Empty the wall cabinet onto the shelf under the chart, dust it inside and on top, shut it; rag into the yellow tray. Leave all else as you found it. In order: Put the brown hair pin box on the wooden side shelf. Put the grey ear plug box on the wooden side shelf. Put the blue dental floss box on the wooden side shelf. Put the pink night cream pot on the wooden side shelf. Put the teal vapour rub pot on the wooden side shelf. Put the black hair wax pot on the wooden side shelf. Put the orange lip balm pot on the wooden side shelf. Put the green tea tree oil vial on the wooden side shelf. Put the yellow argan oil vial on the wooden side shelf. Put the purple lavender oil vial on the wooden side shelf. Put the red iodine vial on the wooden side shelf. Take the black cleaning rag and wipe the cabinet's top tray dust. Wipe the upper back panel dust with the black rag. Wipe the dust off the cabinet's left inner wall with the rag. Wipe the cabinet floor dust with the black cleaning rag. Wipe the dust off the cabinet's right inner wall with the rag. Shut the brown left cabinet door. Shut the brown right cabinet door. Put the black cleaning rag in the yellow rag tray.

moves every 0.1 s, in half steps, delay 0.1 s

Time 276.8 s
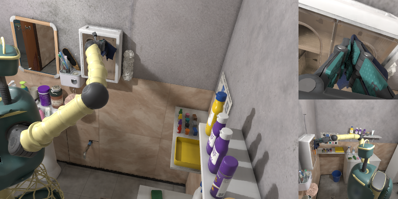C533 R432648640511524596599500488005e452641468

R499502510
hold
hold
R501502509
hold
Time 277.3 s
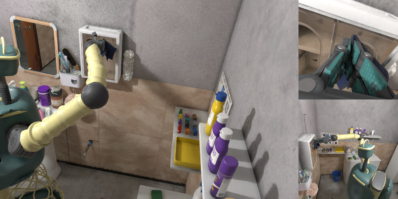C533 R432648640511524596599500488005e452640469

hold
hold
R502502496501502504500
R505504478498504508500
R512506449495506518500
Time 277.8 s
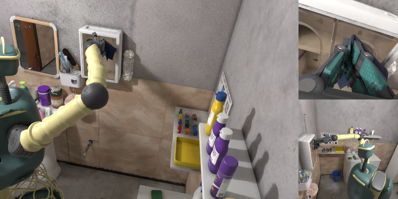C533 R432648639512524596599502487005e452641468

R518506421493510526500
R527508406495516529500
R537514407495522529500
R549522418497524528500
R559524430499526527500
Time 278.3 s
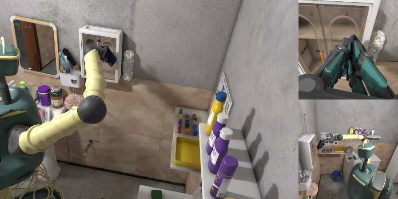C533 R439651617518531593593525474005e452645449

R569528438502530525500
R572530446504532524500e505526456
R574530452504532521500
R577530454504534521500
R575528453504534521500
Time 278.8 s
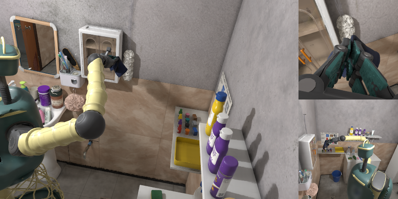C533 R459659601536534587574546452005e453653434

R574528452504532521500
R575530451506532520500
R578530451506534520500
R576528452504534521500
R576528452504534521500
